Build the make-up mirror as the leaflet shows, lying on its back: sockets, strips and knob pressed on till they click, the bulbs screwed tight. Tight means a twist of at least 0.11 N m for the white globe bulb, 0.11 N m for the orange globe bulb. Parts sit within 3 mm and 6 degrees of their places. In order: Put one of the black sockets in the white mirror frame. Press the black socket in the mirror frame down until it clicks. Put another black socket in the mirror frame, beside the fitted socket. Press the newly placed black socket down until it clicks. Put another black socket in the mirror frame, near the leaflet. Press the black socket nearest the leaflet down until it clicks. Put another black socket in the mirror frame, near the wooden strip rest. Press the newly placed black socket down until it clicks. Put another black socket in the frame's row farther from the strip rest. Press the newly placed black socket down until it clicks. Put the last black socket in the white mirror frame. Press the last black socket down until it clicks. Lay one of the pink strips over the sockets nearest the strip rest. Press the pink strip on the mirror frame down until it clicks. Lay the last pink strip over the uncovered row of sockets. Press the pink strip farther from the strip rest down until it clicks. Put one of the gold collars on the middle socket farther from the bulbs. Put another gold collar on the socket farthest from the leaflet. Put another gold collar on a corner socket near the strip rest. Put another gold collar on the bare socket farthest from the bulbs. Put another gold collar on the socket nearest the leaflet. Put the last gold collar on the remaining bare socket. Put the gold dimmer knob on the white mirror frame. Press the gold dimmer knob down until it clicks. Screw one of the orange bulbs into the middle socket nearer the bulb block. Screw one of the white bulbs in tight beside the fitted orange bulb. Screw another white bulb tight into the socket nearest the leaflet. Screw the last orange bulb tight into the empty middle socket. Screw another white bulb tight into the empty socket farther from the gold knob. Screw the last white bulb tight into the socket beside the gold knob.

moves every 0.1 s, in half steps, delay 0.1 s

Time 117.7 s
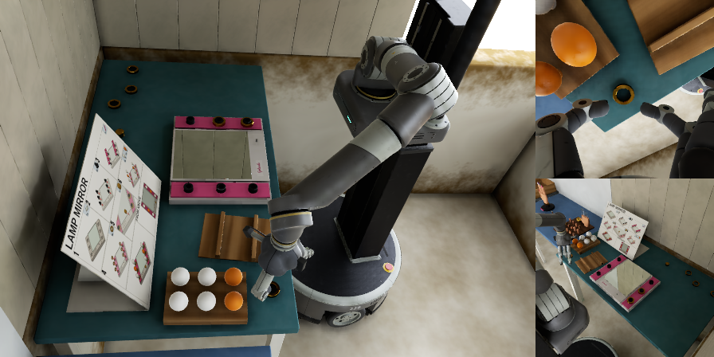C547 R531758402500600500557500582048t500464657i530624657m500534660r470624657e601643454

hold
R498508500
R498518500
R498532500
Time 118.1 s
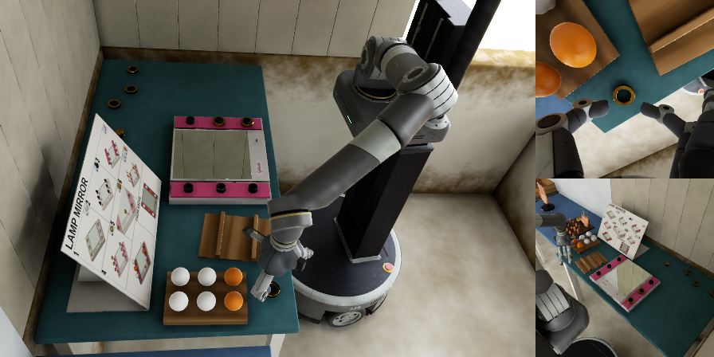C547 R531759402500600500557500582048t500464657i530624657m500534660r470624657e601643454

R498538500t500499501e497526490
R498532500t500501501i500498502m500497499r500498502e497522492
R500520500t500501500i500501500m500499500r500500499e499512496
R500508500i500499501m500497499r500499501e500504498
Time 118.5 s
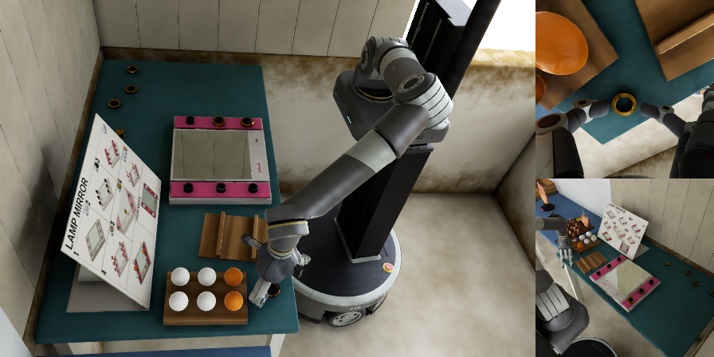C547 R531767402500600501557500582047t500464658i530624658m500533660r470624658e600648452

Ri500501499m500500501r500501499e500500500
Ri500499501m500497499r500502498
Rt500502500i500502498m500497500r500503497
Rt500510500m500495500r500502498
